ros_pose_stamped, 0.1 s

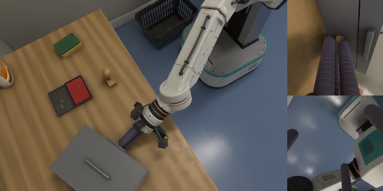R 434 3 241, 0 0 -100, 0 -100 0, 116. L 917 481 28, 87 8 -49, 46 25 85, 9. Camera 873 705 814, -11 -39 -91, -87 48 -10
right_pose: {position: {x: 0.4336, y: 0.0035, z: 0.2415}, orientation: {x: -1.000, y: 0.002, z: -0.001, w: 0.002}}
right_gripper: {position: 0.1160}
left_pose: {position: {x: 0.9170, y: 0.4815, z: 0.0282}, orientation: {x: 0.512, y: 0.694, z: 0.336, w: 0.378}}
left_gripper: {position: 0.0093}

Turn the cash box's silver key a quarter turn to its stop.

right_pose: {position: {x: 0.4336, y: 0.0032, z: 0.2414}, orientation: {x: -1.000, y: 0.002, z: -0.001, w: 0.003}}
left_pose: {position: {x: 0.9163, y: 0.4819, z: 0.0275}, orientation: {x: 0.460, y: 0.725, z: 0.293, w: 0.420}}
left_gripper: {position: 0.0000}
